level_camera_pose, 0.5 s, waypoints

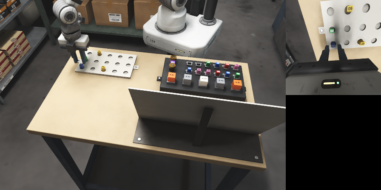R -282 625 735, 0 100 0, 98 0 -17, 27. Base. Camera 679, -1 76 65, 100 2 0
R430656434500600500598500483027 B500500500

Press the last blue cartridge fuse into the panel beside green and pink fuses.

R429658434499600500598501483027
